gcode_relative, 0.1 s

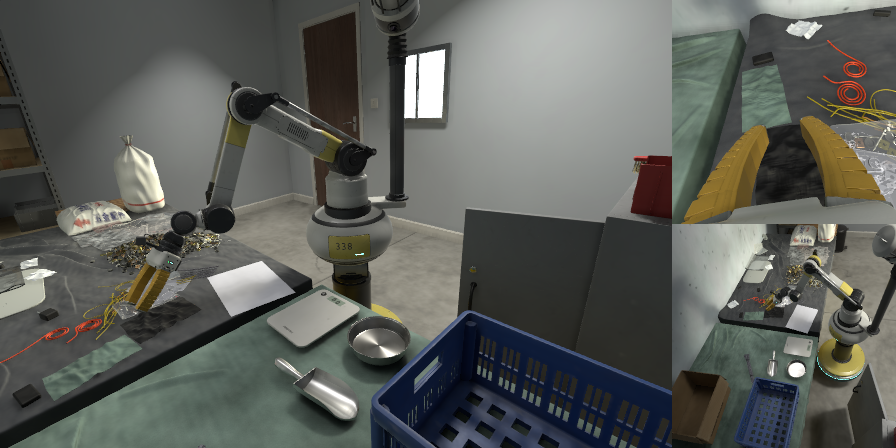R 447 -597 75, 58 -41 -70, -58 -81 0, 46. Camera 1204 13 565, -94 -5 -34, -3 100 -6

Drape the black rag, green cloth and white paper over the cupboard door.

G91 G1 X4.5 Y-2.4 Z-14.2 A0.0 B0.0 C0.0 S45.9
